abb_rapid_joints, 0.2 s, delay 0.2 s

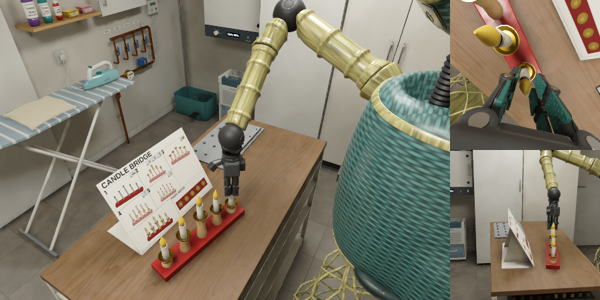R joints 115 20 47 123 -86 -50 -122, 554 -4 149, 0 0 -100, 56 -83 -1, 28. Torso joints 804. Base. Camera 142 716 947, 42 -69 -60, -86 -51 -1
MoveAbsJ [114.7,20.2,47.3,122.8,-85.8,-49.9,-121.9], vmax, fine, tool0;
g_MoveTo 28.1;
Set_torso [803.5];
Set_base [0.0,0.0,0.0];

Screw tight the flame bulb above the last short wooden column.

MoveAbsJ [113.7,21.1,48.6,122.8,-86.4,-51.5,-159.4], vmax, fine, tool0;
